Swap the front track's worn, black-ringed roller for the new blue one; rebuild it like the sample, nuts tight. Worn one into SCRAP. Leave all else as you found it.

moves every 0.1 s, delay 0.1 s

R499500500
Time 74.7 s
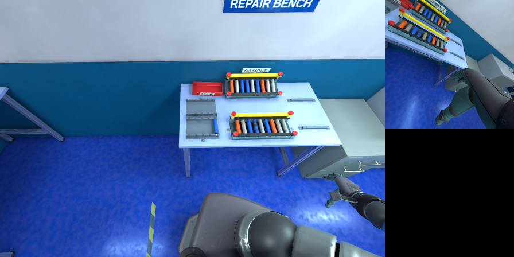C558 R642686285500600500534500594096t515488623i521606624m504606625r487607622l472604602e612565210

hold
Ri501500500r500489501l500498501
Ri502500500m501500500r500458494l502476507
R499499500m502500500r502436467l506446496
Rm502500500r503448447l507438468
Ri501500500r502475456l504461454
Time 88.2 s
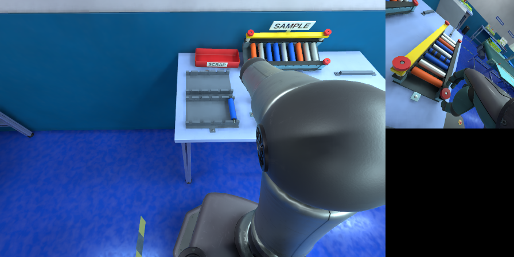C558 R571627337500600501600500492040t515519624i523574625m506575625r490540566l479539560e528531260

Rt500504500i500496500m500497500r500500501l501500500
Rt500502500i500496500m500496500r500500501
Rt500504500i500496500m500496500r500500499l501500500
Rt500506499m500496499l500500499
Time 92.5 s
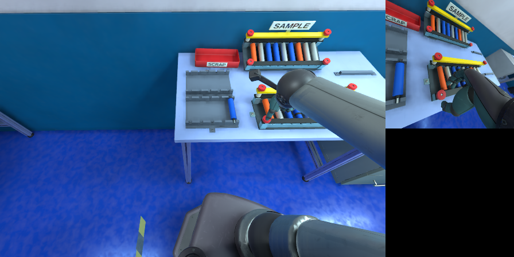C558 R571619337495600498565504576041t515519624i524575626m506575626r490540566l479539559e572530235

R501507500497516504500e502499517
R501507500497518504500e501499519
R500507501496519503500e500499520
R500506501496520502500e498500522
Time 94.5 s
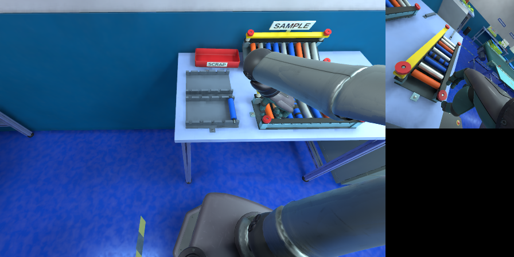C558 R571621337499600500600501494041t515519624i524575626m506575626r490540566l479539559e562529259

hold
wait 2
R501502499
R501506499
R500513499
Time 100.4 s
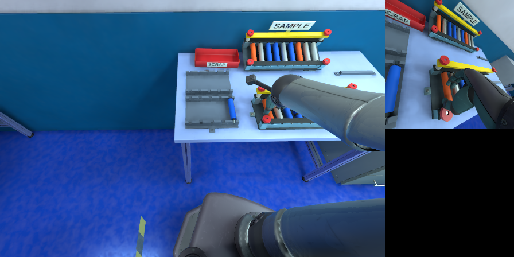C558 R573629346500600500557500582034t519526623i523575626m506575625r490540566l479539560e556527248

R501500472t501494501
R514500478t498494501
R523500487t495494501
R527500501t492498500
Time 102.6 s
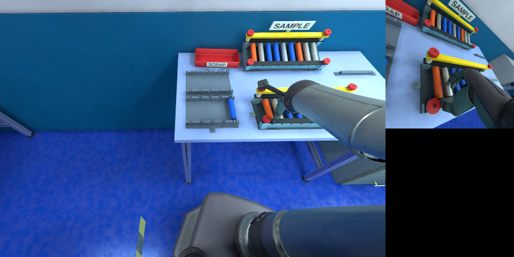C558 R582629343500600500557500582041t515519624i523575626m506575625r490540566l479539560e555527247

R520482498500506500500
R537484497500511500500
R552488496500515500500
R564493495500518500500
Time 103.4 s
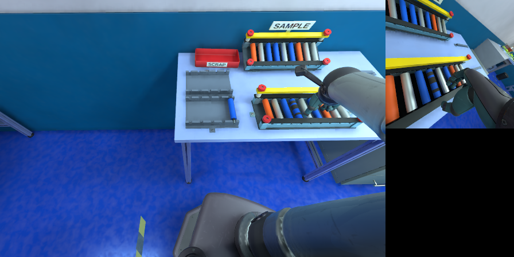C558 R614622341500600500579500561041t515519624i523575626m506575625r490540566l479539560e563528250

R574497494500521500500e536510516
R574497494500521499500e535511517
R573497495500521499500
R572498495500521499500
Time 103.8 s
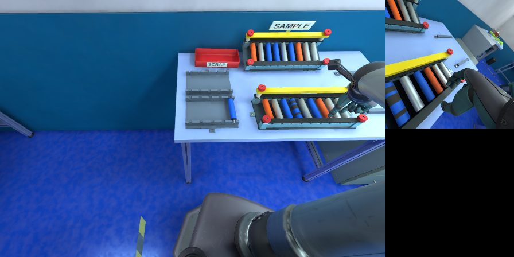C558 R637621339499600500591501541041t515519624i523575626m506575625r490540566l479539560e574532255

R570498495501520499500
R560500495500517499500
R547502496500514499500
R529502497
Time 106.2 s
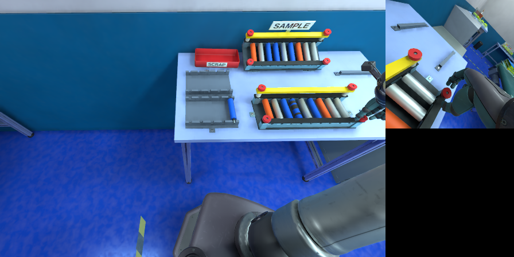C558 R661629338499600501598500518041t515519624i523575626m506575625r490540566l479539560e588539264

hold
hold
hold
Rt500506500i500494500m500495501
Rt500511500m500489501
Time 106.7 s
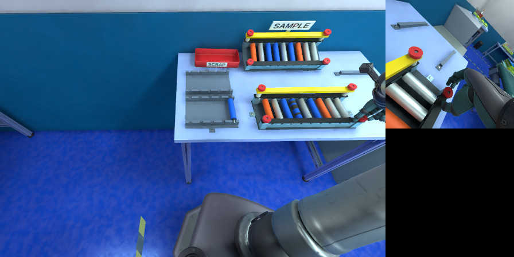C558 R661629338499600501598500518039t515520624i523574626m506574625r490540566l479539560e588540264

Ri500494500m500490500
Rt500505500i500494500
Rt501503499i500497499
Rt502515495i499492497m500491496r500500498l500500498
R499499499500499500500t503523492i499489496m499488495r500500497
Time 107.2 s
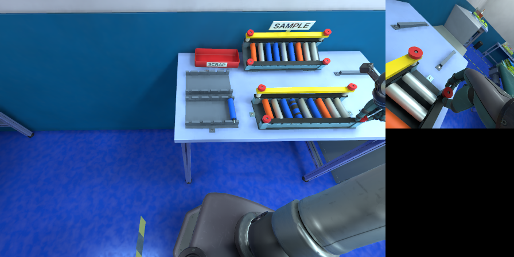C558 R661629338499600501598500518024t515528624i524567626m506566626r490540566l479539560e588540264

R499499499500495500500t502521493i499490497l500500497
R500498500500489500500t503523492i499489497m499487495r500500497
R500498500500478499500i498488497r500500497l501501498
R499499500500468499500t502522492l501501498
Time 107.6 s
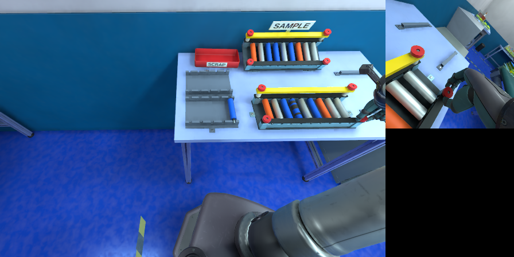C558 R661630338499600500596501528020t516530624i524566625m506564625r490540562l479540556e589539262

R499499500500459500500t501525491i498487496m500488495r500500497l501501498
R499499500501455500500t500522492i499488496m500489495l500500498e537516453
R499499500501453500500t500514496i500492498m500493497r500501497l500500498
R499499499501453499500t501516495i499492498m500492497l500500498
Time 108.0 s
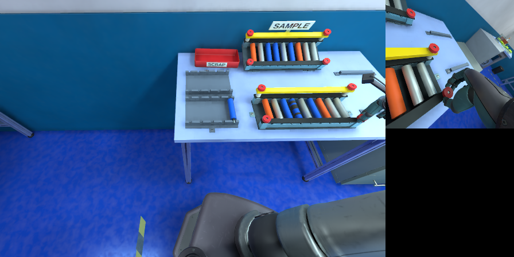C558 R661630338499600499574501568021t514530624i524566625m506564625r490540559l479540554e598543250

R499498500501456499500t502518495i499491498m500491497l500500498
R499498500501462500500t502520493i498490497m501489496r499501498l500501498
R499498499501473500500
Rm500490496r500501499l500501499
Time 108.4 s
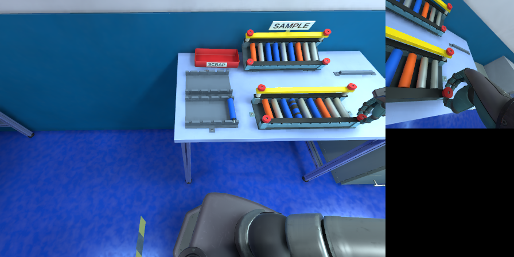C558 R661630338500600500542500591021t514529624i523566625m506564625r490541557l478541551e609552239

Rt503520494r500502499
Rt502517495i499492498m499491497
Rt503519494i499490498m500490496
hold
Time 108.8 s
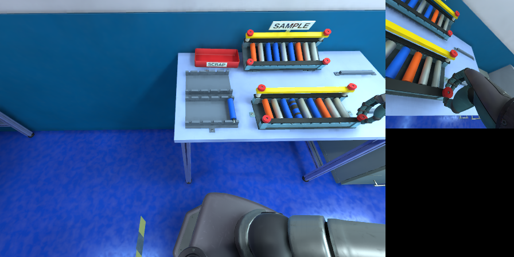C558 R661630338500600500533500594021t514529624i523566625m506564626r490543556l478542551e613556236

Rt501510498i499495499m500495498
Rt499500500i500500499m499500500
Rt500498500i500502500m500502500
Rt500496500i500504500m500504500
Rt501490500i500510500m500510500r500499502l500499501
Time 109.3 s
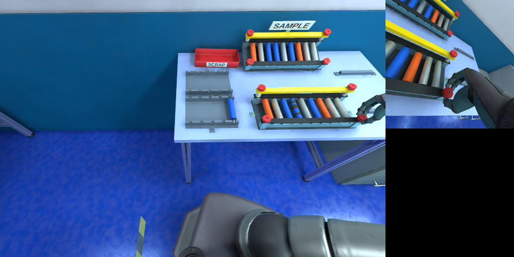C558 R661629338500600500533500594024t514528624i524567625m505566626r490543556l478542551e613556236

Ri500508500m500511499r500496504l501497503
Rt501494500i500504500m501507499r500499505l501498505
Rm501501500r500499504
R500499502r500501505l500500502
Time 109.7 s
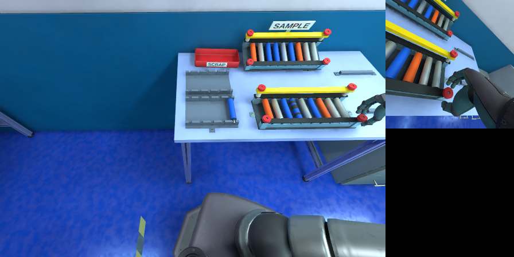C558 R661629338500600500533500594042t515519624i524575625m506576625r490541560l479539555e613556236

R501500506l500500502
R507500508r500501503
R516500508r500500502l500500502
R520500510
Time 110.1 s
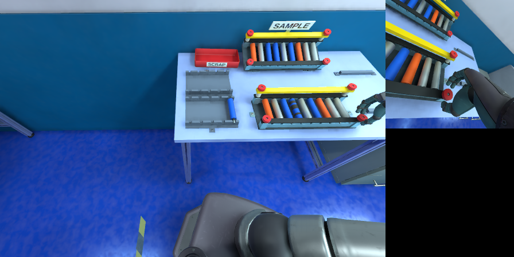C558 R662630340500600500533500594042t515518624i524575625m507575626r490541564l478539557e614558238

R520500517l500500502e514517516
R510499523t500503500r500499501
R497499527t501504500
R483499522t502505500l501500501
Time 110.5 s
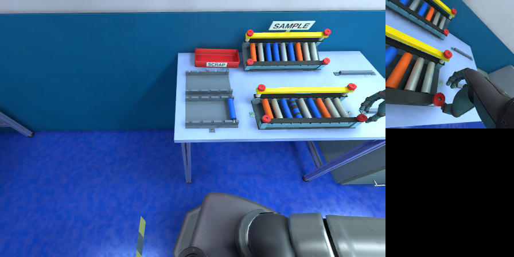C558 R668630345500600500533500594044t512516624i524575625m507575626r490540566l478539559e618562244

R473499512t503504500
R470499498t507501501
R475500483t507496501
R489500474t504494501
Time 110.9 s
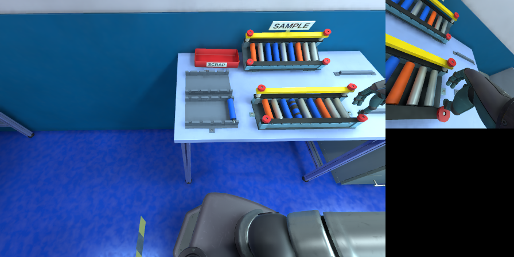C558 R662630349500600500533500594035t514525624i524575625m507575626r490540566l479539560e616560245

R502500471t501493501
R514499478t499494501
R522499487t496495500
R525499501t495497500
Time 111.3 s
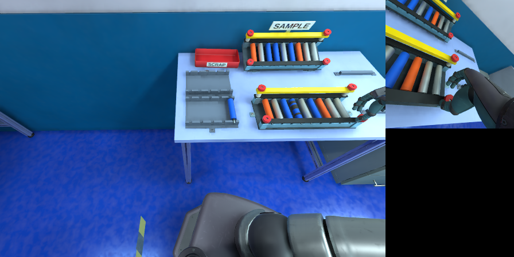C558 R661630342500600500533500594043t520517625i524575625m507575626r490540566l479539560e615558239

R522500513t495501499
R511499522t496503499e511514520
R497499527t498505499
R483499522t500506500
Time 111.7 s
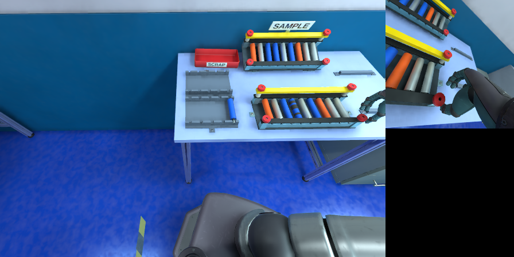C558 R668630344500600500533500594046t513513624i524575625m507575626r490540566l479539560e617561242

R473499512t503506500
R470499498t508504501
R474500484t509497501
R487501474t508491502
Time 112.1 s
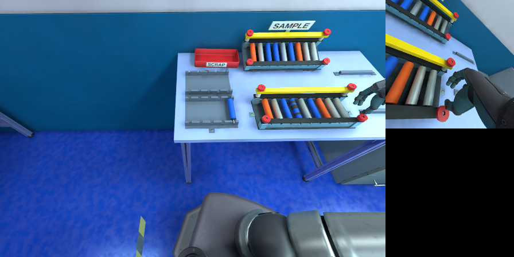C558 R662629349500600500533500594032t511528623i524575625m507575626r490540566l479539560e616560245

R501500471t503490501
R513500477t500491501
R522500487t497493500
R525500500t495496500
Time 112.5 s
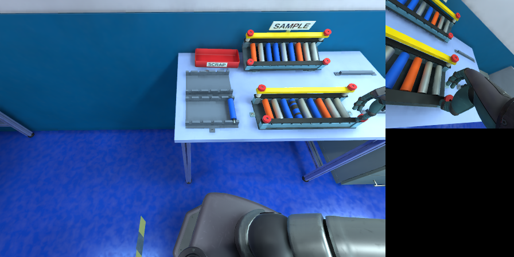C558 R661629342500600500533500594043t520516625i524575625m507575626r490540566l479539560e615558239

R521499513t495500500
R511499522t495503500
R497499527t497505500
R484499522t500507500e499500514
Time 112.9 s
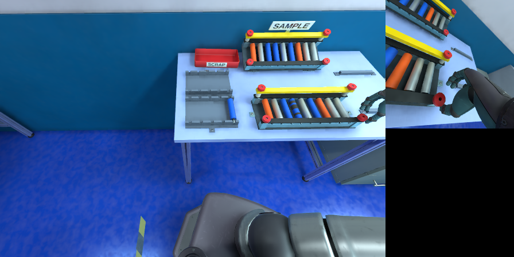C558 R668630345500600500533500594048t512512625i524575625m507575626r490540566l479539560e618562244

R472499512t503507500
R469499498t508505500
R473500484t510498501
R486501474t509491501
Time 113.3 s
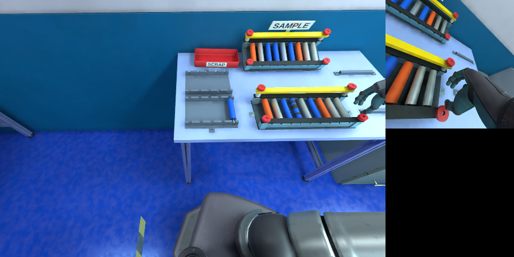C558 R662629350500600500533500594032t510528623i524575625m507575626r490540566l479539560e616560245

R501501471t504490501
R514500477t500492501
R522500487t497494501
R524499500t495496500
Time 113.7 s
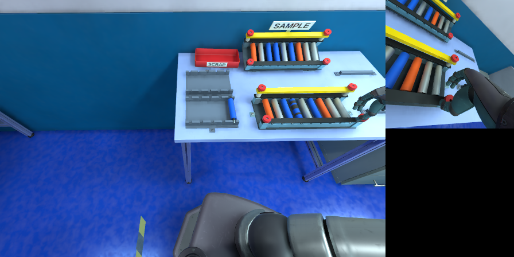C558 R661629342500600500533500594041t521518624i524575625m507575626r490540566l479539560e614557239

R521499513t495500500
R511499522t496503499
R497499527t497506500
R483499522t500507500
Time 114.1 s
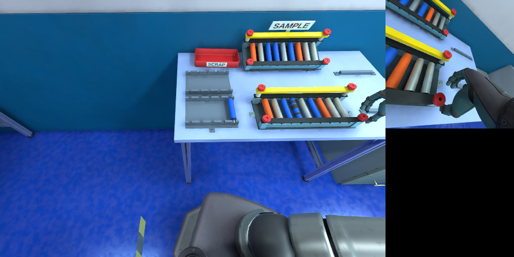C558 R668629345500600500533500594048t513512624i524575625m507575626r490540566l479539560e618562244

R472499512t503507500
R471499497t506504500
R475499483t507499500e489486481
R487500474t505494501
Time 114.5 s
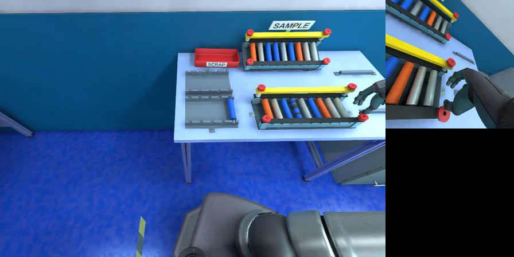C558 R662629349500600500533500594035t512525623i524575625m507575626r490540566l479539560e615559245

R501500471t502492501
R514500477t499492501
R522500487t497494501
R525500500t495497500
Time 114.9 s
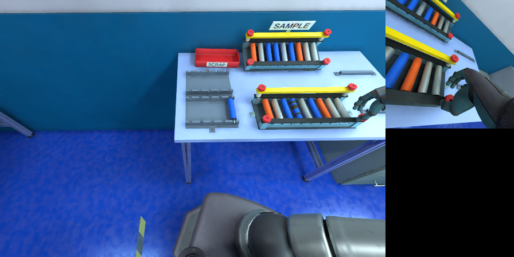C558 R661629342500600500533500594041t520519624i524575625m507575626r490540566l479539560e614557239

R521500513t495501500
R510500523t497503500
R497499527t499503500
R484499522t501504500
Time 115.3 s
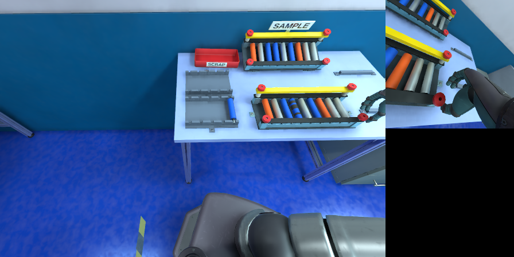C558 R668629345500600500533500594045t512515625i524575625m507575626r490540566l479539560e618562244

R473499511t504504500
R470499496t506500500
R475500482t506496501
R488500473t504493501
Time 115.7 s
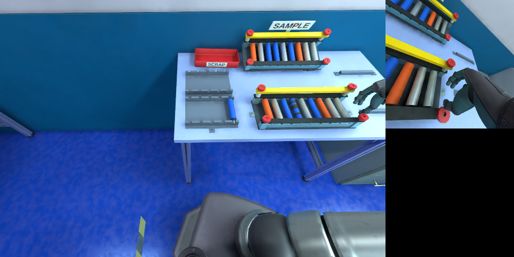C558 R661629349500600500533500594035t515525624i524575625m507575626r490540566l479539560e615558244

R502500471t501493501e498498476
R508499474t499495500
R506498479t498497500
R501497485t497499500
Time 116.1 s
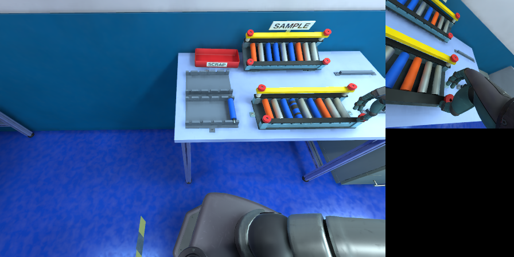C558 R661629342500600500533500594043t518517625i524575625m507575626r490540566l479539560e614557239

Rt498502500
hold
hold
Rt499501500
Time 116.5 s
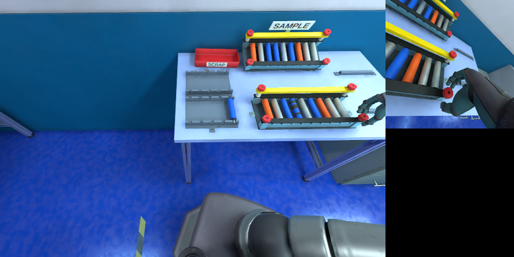C558 R661628338500600500533500594043t516517625i524575625m507575626r490540566l479539560e613557236

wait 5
Rt500512500i500489500m500489500
Rt500506499i500497500m500497499
Rt500504500i500496500m500496500
Rt500505500i500495500m500495500
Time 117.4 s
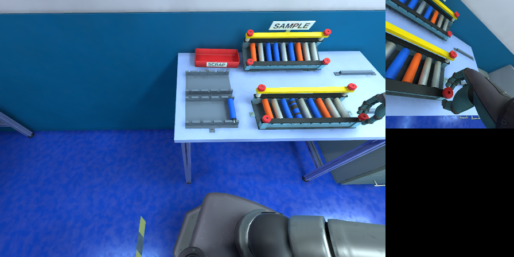C558 R661628338500600500533500594028t515525625i524568626m507569626r490540566l479539560e613557236

Rt501507499i500494499m500495499r500500499l500500499
Rt500504500i500495500m500496500r499500500l500499500
Rt500505499i500497499m500497499l500500499
Rt501513496i499494498m499494497r500501498l500501498
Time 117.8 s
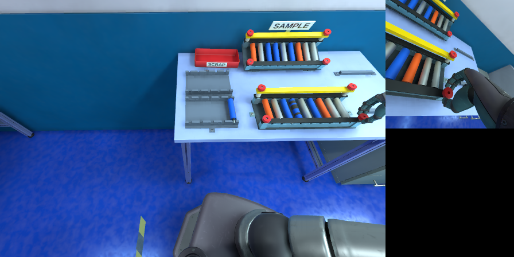C558 R661628338500600500533500594024t515527625i524566626m507567625r490540566l479539559e613557236

Rt502520494i498490497m499490496r500500497l501500497
Rl501500497
R499498499i499490497m500490497r500500497l501501498
R499496499t501519494r500500497l501501498
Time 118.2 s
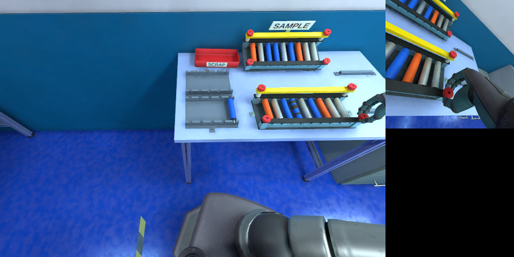C558 R661628338500600500533500594021t515529624i523565625m506566625r490540563l479539556e613557236

R499495500l500500498
R499494500r500500497l500500498
R499495500
Rr500501497l500501498
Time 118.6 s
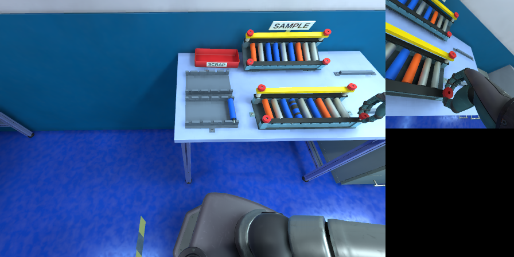C558 R661627338500600500533500594021t515529624i524564625m506566625r490540560l479540554e613556236

R499498499
hold
Rr500501499l500501498
hold
Rt501517495i498492498m500491497r500501499
R499497499t501514496i498493498m500493497r500501499
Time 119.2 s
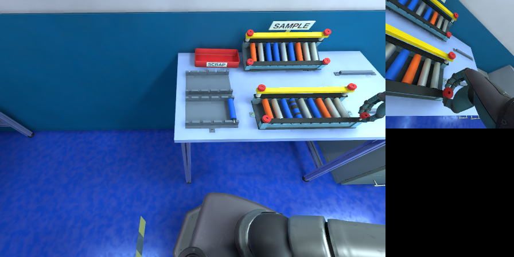C558 R661627338500600500533500594021t515529624i524564625m506566625r490541557l478542551e613556236

R499494499t501512497i499494499m500494498
R501489499t501510497i499495499r499501499
R504486499t501509498m500495499
R513488500i499495499m500495498
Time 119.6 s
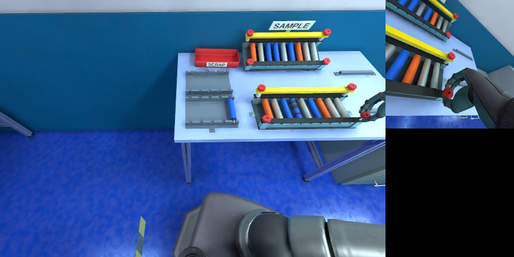C558 R661626338500600500533500594022t515528624i524565626m507566625r490542556l478542551e613556235

R521493500t500508498i499496499
R530500500m499496498
R534506499t500508498
R530515499l500500501
